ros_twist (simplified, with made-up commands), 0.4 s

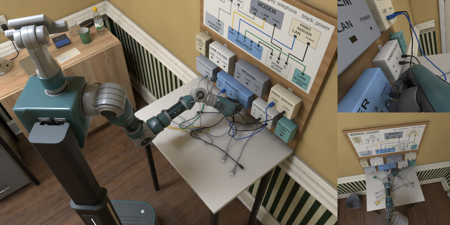R 382 -660 118, 54 -65 -54, -77 -64 0, 6, tips 15 32 124, 15 63 125, 7 44 73, -10 40 65, -21 39 58. Base. Camera -627 -484 1248, 64 11 -76, 8 -99 -8

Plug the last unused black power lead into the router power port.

twist: {linear: {x: -0.020, y: 0.010, z: -0.005}, angular: {x: 0.00, y: 0.00, z: 0.00}}
gripper: {position: 0.007}
thumb: {thumb_x: -0.005, thumb_y: 0.004, thumb_z: -0.001}
index: {index_x: 0.001, index_y: -0.002, index_z: 0.000}
middle: {middle_x: -0.002, middle_y: 0.000, middle_z: 0.002}
ring: {ring_x: 0.000, ring_y: 0.001, ring_z: 0.002}
little: {little_x: -0.001, little_y: 0.000, little_z: 0.002}
cmd_vel: {linear: {x: 0.000, y: 0.000}, angular: {z: -0.002}}
